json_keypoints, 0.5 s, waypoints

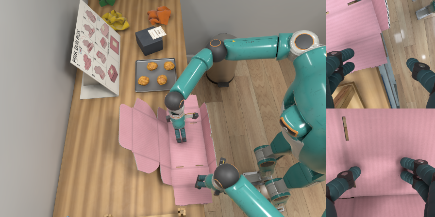R 550 -108 20, -10 3 -99, 7 100 2, 60, tips 0 -39 145, 12 37 146, -12 39 146. L 482 177 86, 3 -16 -99, -90 42 -10, 80, tips 0 49 146, 12 -48 147, -12 -49 147. Base. Camera 653 468 1115, -3 -54 -84, -99 15 -5
{"right": {"points": [562.4, -111.2, 139.2, 547.3, -147.6, 19.0, 553.0, -67.8, 20.8], "thumb": [0.0, -39.2, 144.9], "index": [11.5, 37.4, 146.2], "middle": [-11.5, 38.6, 146.3]}, "left": {"points": [478.6, 196.2, 204.4, 437.4, 197.7, 81.2, 527.5, 155.6, 91.1], "thumb": [0.0, 49.0, 145.7], "index": [11.5, -47.5, 146.9], "middle": [-11.5, -48.6, 146.7]}, "base": [0.0, 0.0, 0.000]}

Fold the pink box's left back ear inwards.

{"right": {"points": [562.2, -107.6, 123.1, 543.7, -150.9, 4.8, 549.5, -65.5, 3.6], "thumb": [0.0, -39.9, 145.3], "index": [11.5, 37.7, 146.2], "middle": [-11.5, 48.3, 148.6]}, "left": {"points": [596.5, 187.3, 190.0, 545.5, 181.1, 70.5, 642.4, 155.9, 72.5], "thumb": [0.0, 48.7, 145.6], "index": [11.5, -47.9, 146.9], "middle": [-11.5, -48.9, 146.6]}}
